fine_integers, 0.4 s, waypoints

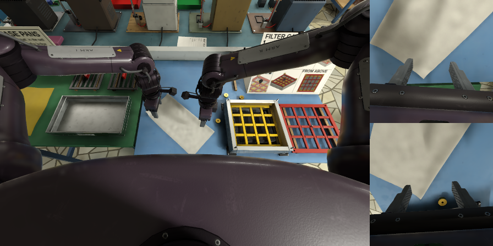R 420 -83 88, 0 0 -100, 99 -12 0, 76. L 460 135 89, 1 0 -100, -99 13 -1, 68. Base. Camera 118 2 669, 42 0 -91, 1 -100 0
42013,-8314,8779,23518,20776,-41,7555,46036,13522,8891,-20666,23560,-71,6809,0,0,0

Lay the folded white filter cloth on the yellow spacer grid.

46435,-3084,8421,14878,27685,-51,7555,38874,10738,8424,-27644,14979,58,7622,4,-6,0
